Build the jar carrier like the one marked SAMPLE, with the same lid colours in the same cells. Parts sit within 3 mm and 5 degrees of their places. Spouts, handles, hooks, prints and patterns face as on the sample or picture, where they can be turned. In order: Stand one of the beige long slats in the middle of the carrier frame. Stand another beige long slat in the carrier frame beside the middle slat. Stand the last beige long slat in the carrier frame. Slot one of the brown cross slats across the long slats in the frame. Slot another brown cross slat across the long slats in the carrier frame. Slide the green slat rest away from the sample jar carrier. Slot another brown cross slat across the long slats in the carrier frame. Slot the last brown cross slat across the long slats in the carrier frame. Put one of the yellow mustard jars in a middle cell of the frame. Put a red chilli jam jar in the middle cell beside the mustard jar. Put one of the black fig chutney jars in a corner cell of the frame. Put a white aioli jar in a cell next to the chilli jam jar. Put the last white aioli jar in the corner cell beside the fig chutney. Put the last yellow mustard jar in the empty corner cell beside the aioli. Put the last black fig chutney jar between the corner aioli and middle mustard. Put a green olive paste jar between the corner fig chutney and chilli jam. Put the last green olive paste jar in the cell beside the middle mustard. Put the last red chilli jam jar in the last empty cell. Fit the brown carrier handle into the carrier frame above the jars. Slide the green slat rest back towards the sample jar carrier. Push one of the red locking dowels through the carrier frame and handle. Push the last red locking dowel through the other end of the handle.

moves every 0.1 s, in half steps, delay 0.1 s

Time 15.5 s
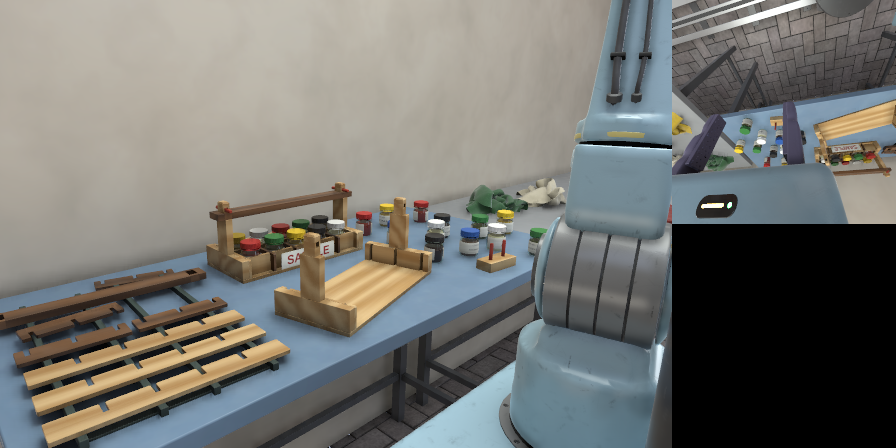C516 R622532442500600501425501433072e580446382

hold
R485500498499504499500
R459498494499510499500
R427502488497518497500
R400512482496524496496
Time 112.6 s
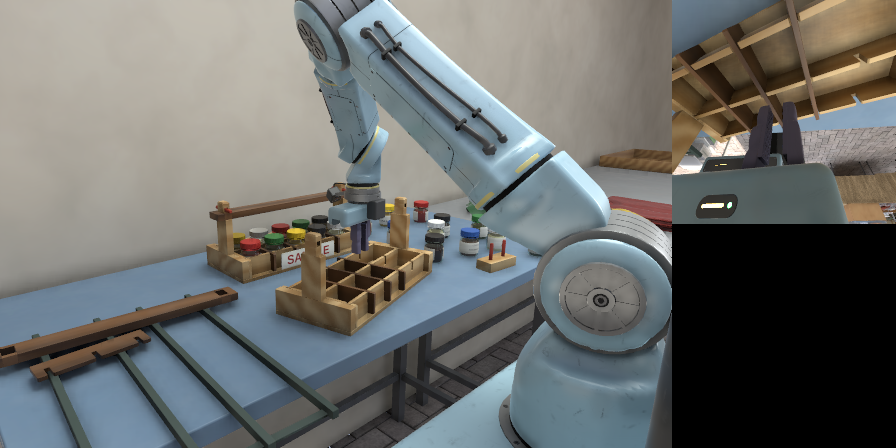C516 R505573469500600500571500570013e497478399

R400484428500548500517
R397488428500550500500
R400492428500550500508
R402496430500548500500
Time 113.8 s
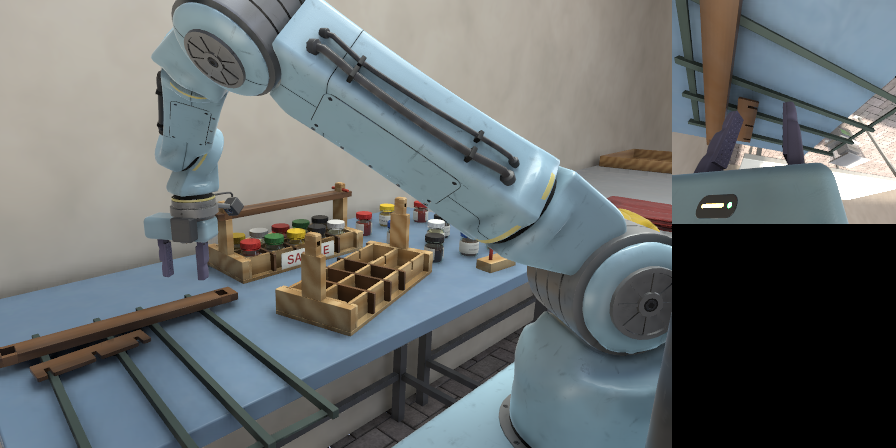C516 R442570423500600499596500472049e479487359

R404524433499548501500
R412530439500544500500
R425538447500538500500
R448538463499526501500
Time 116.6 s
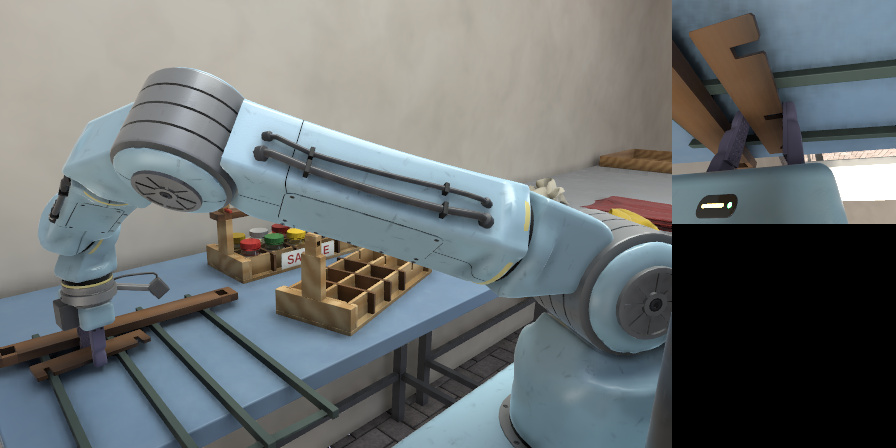C516 R413594403499600499571500430039e467511352

R503470503500490500500
R510472508500474500500
R515480513500458500500
R519486515500446500500
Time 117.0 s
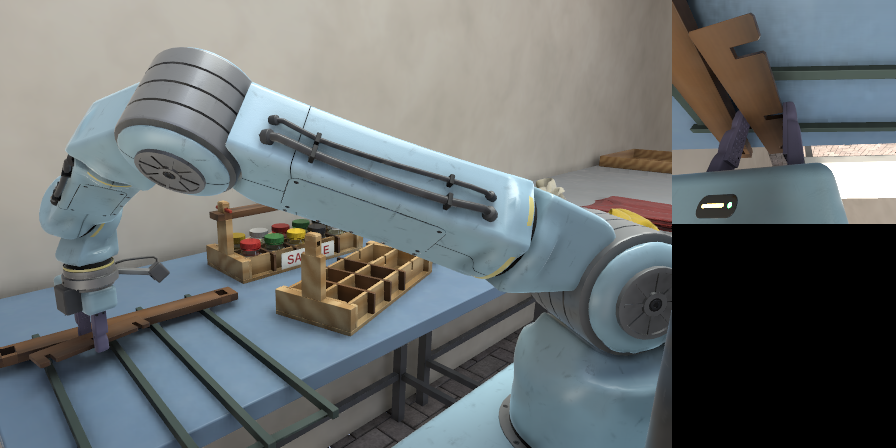C516 R414588404499600499580501440039e468507352

R519490515500440500500
R520490517500440500500
R520492517501438499500
R519494518501438499500e504490504
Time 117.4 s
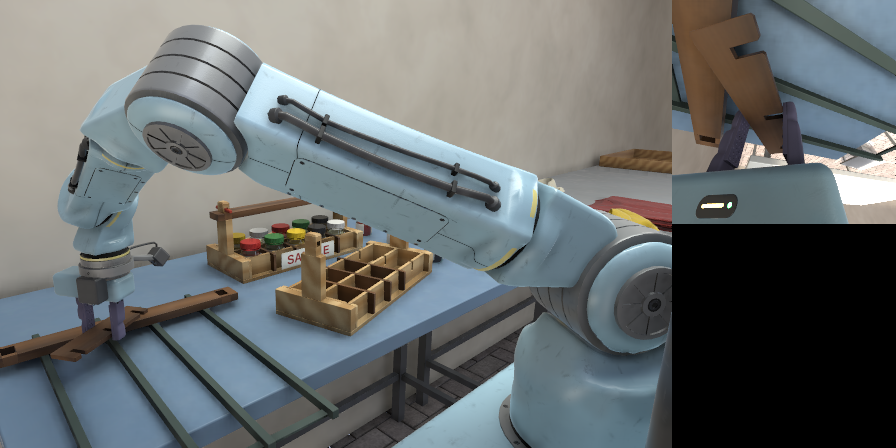C516 R419585408499600499598501481039e470503354

R519496518500438500500
R519498518500440500500
R520498517500438500500
R519498515500438500500
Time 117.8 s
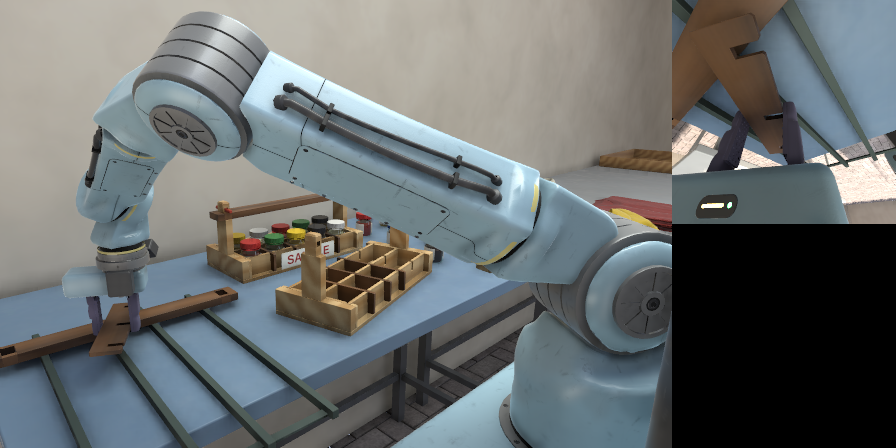C516 R423585412499600500596501528039e471500356

R520498517500438500500
R520498517500440500500
R520498517500438500500
R520500517501436499500
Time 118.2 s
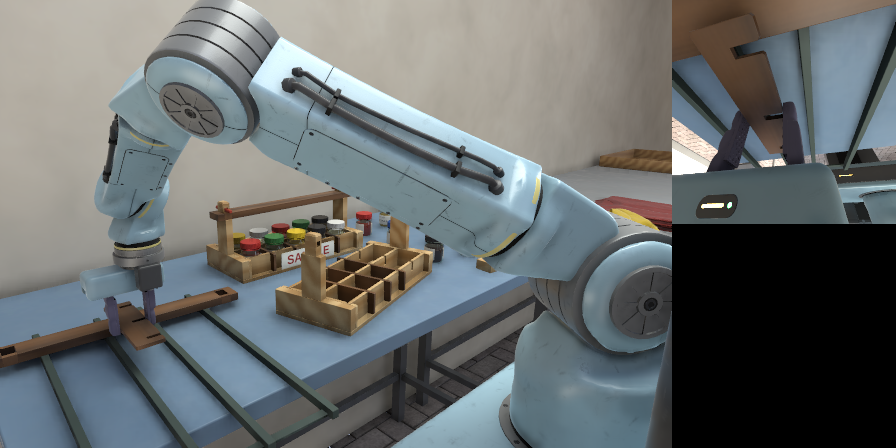C516 R427584415499600500573501568039e473497359

R519502518501438499500
R520500517500440500500
R522500518500438500500
R520502517500438500500
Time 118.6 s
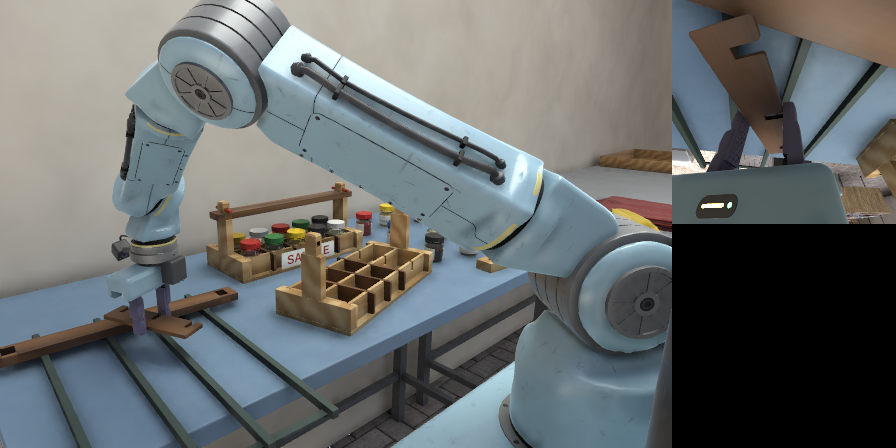C516 R432584420499600501528500596039e475493364

R519504518500438497500
R519504518500436497500
R520506517500438500500
R520508517500440500500
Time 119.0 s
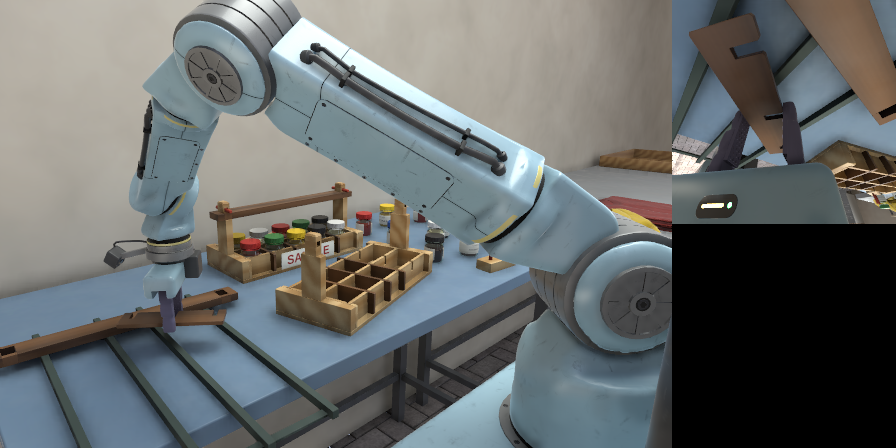C516 R437586423499600501481499598039e477490369

R519508515500440500500e505496517
R516510515501444499500e503498516
R515514511501456499500e505498517
R511516509499470499500e502502514
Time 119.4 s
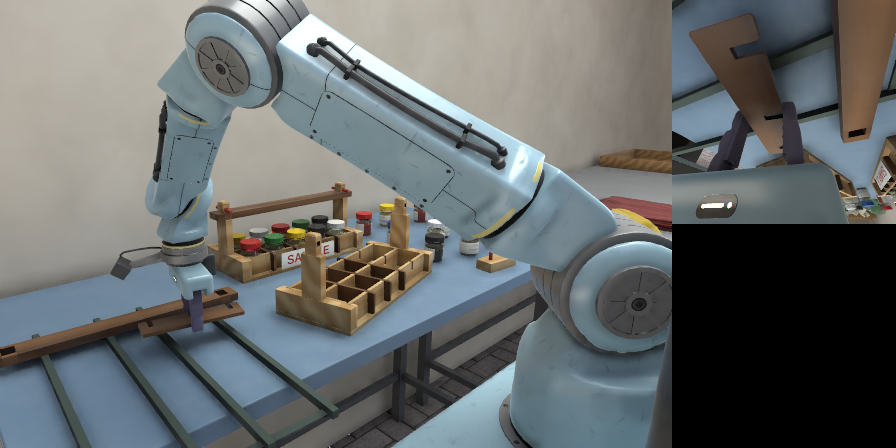C516 R440588426499600501446499584039e478489372

R505512506499482499500
R501506501500492500500
hold
hold
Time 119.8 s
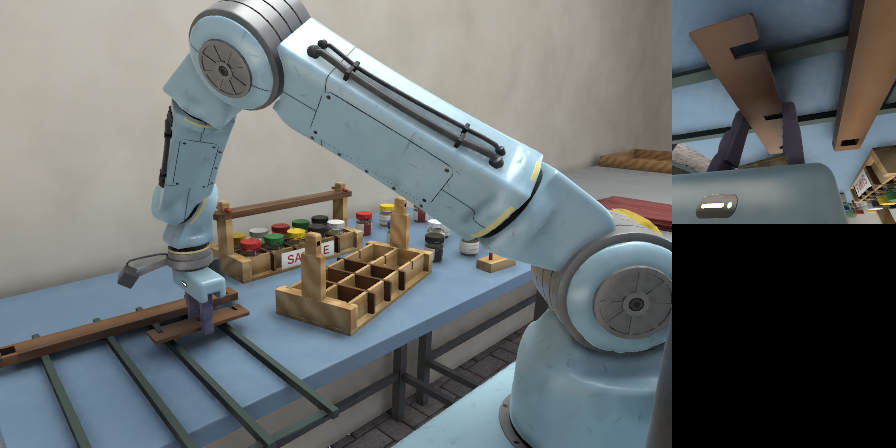C516 R441590427500600501436499577039e478490374

hold
R500510500
R499518499499502499500
R499520499
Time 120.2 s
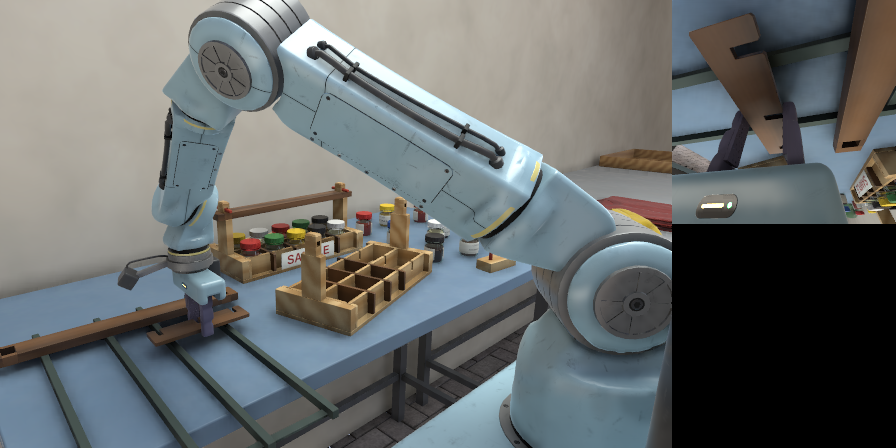C516 R441592427500600501437500578039e478491374

R501516499
R501510499
hold
hold
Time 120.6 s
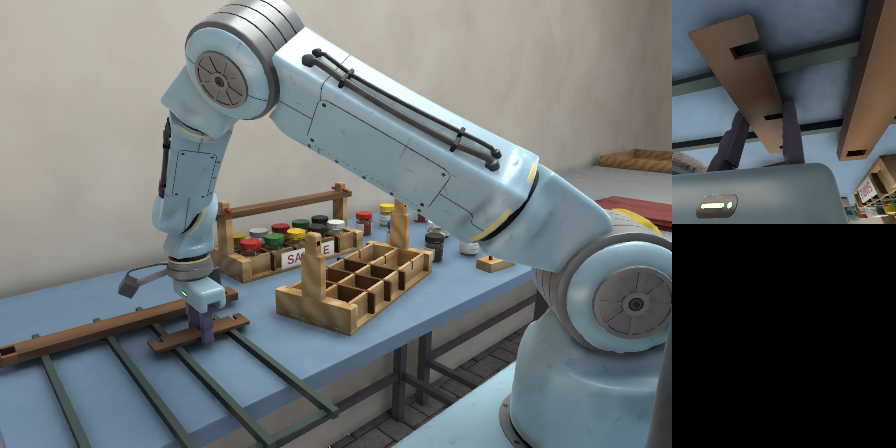C516 R441594427500600500437500578039e477492375

R500502500499500499510
hold
hold
hold
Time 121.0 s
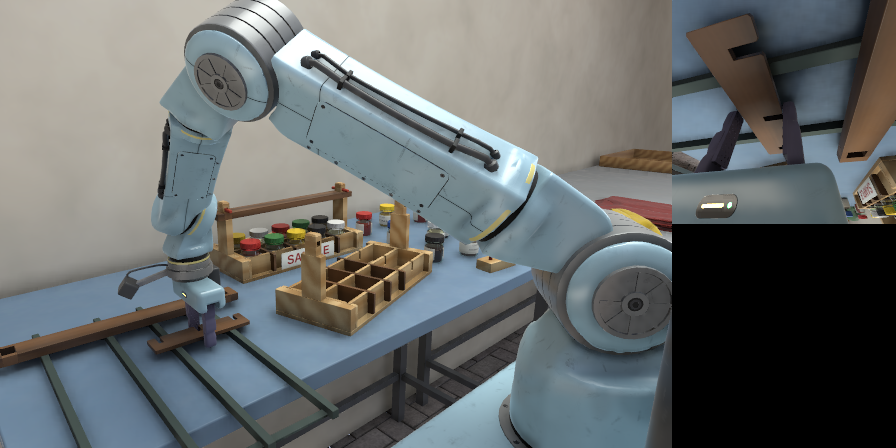C516 R441594427501600500437501578049e477493375

R499498501
R496498504
R497488506
R498472504
R500466500501506501500
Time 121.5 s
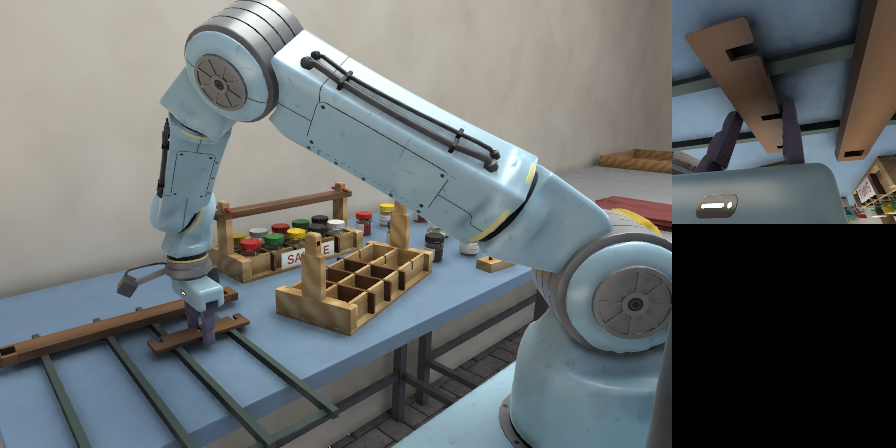C516 R441592428501600500437501578049e478491375

R503476497503516503500
R504486496505532506500
R506488495508548509500
R507490493508556512497
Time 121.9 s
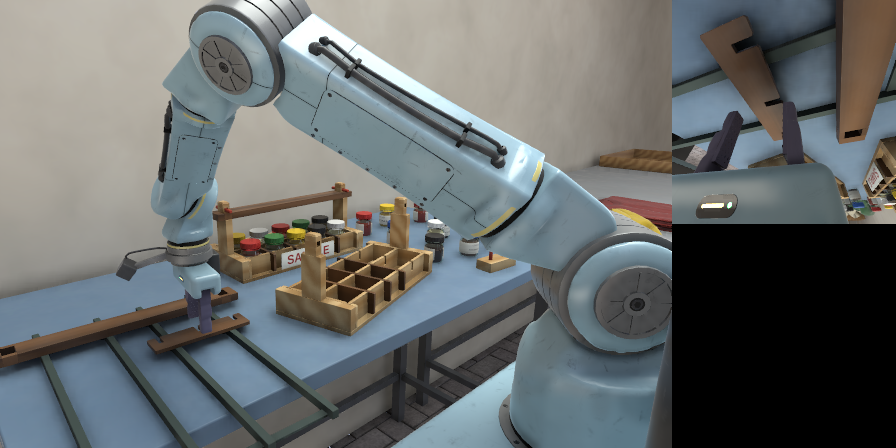C516 R441587427498600503452496588049e479488371

R509490492506560513500
R510488493506560513494
R510490493506558513500
R509490492503558516500
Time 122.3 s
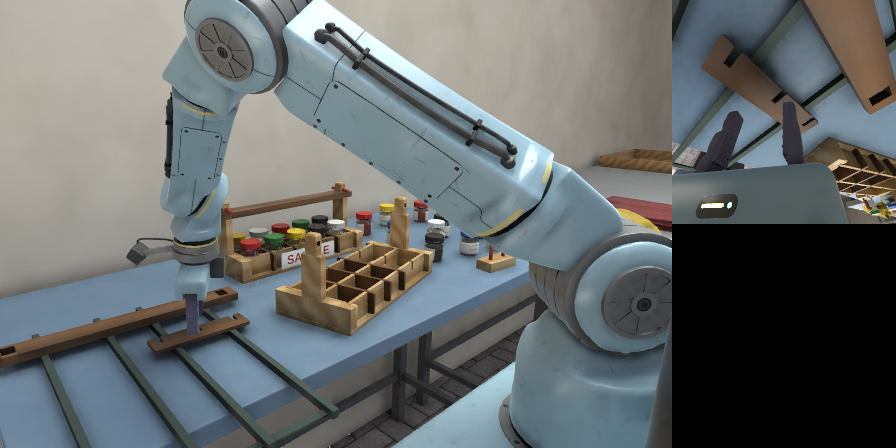C516 R443585426491599510496489599049e480485364

R509490492503560519500
R509490492503560519495
R509490492502558517500
R509492492500558521500
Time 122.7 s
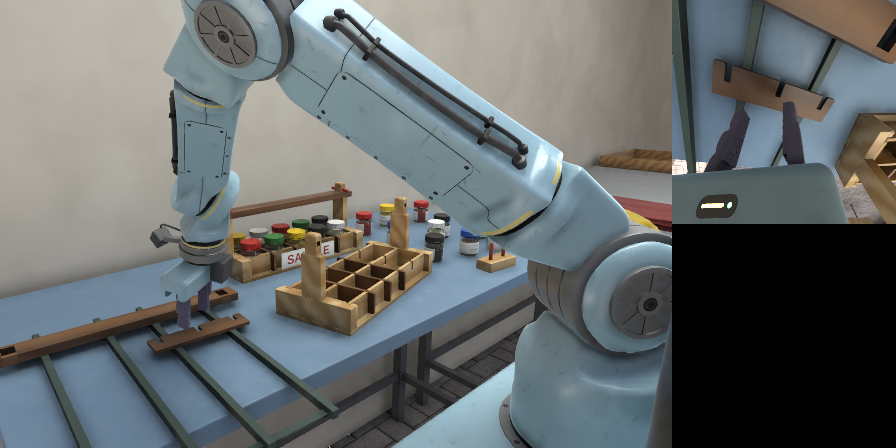C516 R445583424485597517537489592039e482483359

R509492495499558523500
R509492495499556523496
R509492492499556523500
R510492491497556524497
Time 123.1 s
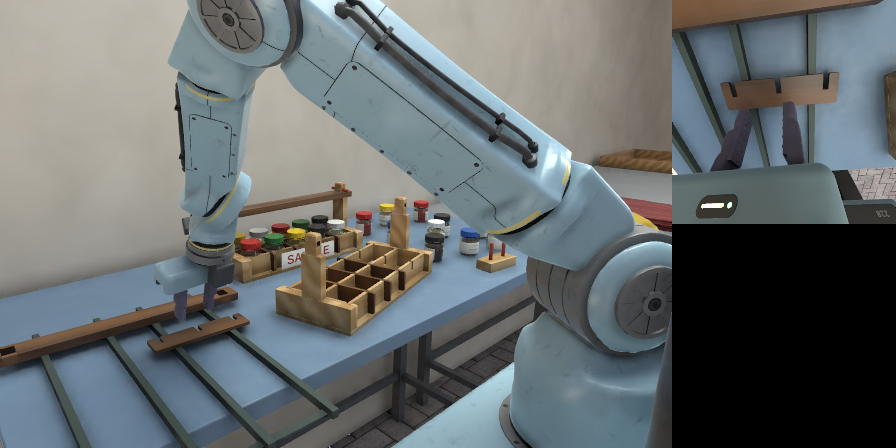C516 R447581423479595524574499567034e484480355

R509494492497556527500e512486486
R507496493496554528500e513486491
R509496492493556528500e516484497
R510496493491554529496e516484499
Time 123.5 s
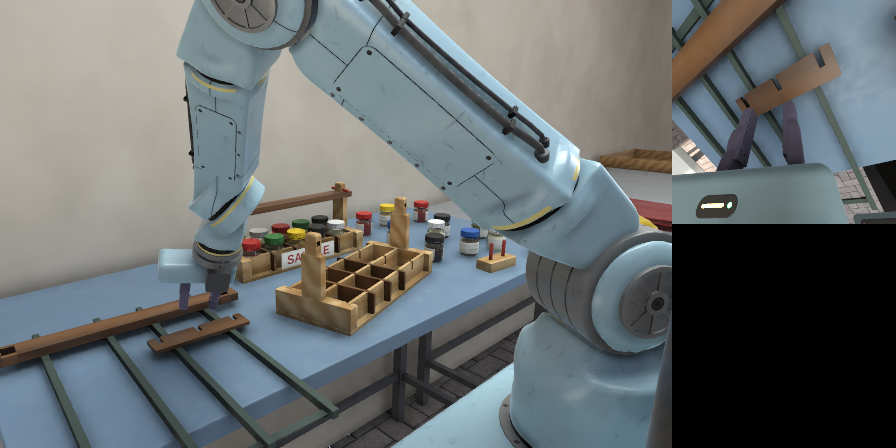C516 R449580421472590532594518530031e487477352

R509496492493552531500e509490492
R509498492493552531500e498502477
R509500492491552532500e493512466
R509504492490550533500e489518464
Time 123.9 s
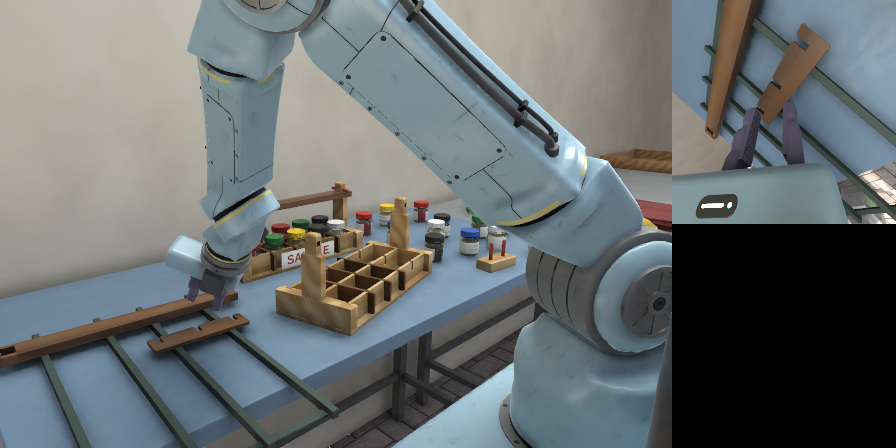C516 R451579419466585540589543484027e488476347

R509506492488550535500e488522465
R507510493490546533500
R507518493488542532500
R506524495492534526500
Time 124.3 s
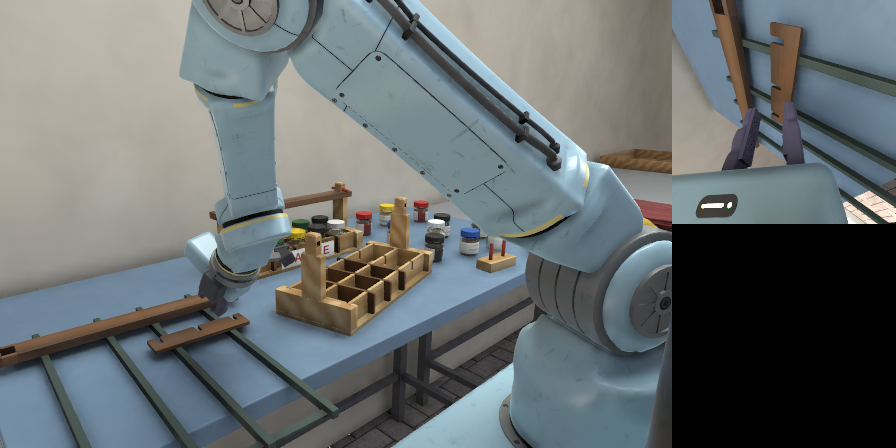C516 R453581417460579546563560451027e485481341

R504528499493522517500
R501524499495512510500
hold
hold
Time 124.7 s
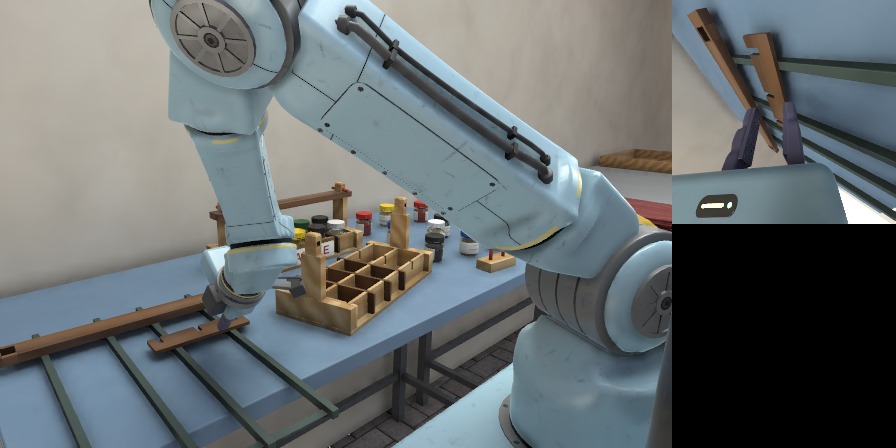C516 R454586417458577548548564439027e482486339

hold
hold
R491516508503500500500
R482532516
